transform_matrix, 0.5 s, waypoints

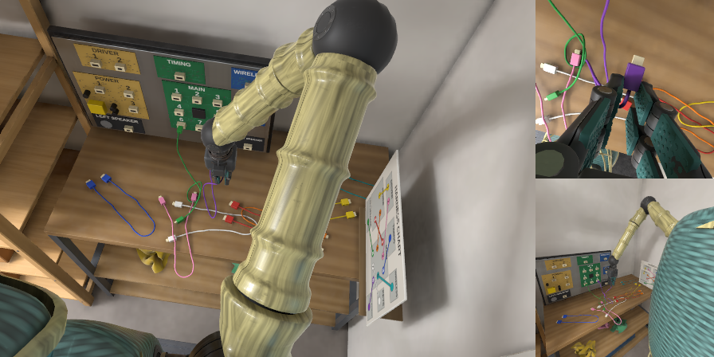R 649 -290 945, 11 -4 -99, -29 -96 1, 15. Camera 34 -214 1954, 49 -17 -85, -21 -98 8
matrix: 0.952 -0.286 0.112 0.649 -0.283 -0.958 -0.042 -0.290 0.120 0.009 -0.993 0.945; gripper: 0.015

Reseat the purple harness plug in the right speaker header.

matrix: 0.933 -0.331 0.145 0.715 -0.326 -0.944 -0.055 -0.360 0.155 0.004 -0.988 0.860; gripper: 0.000
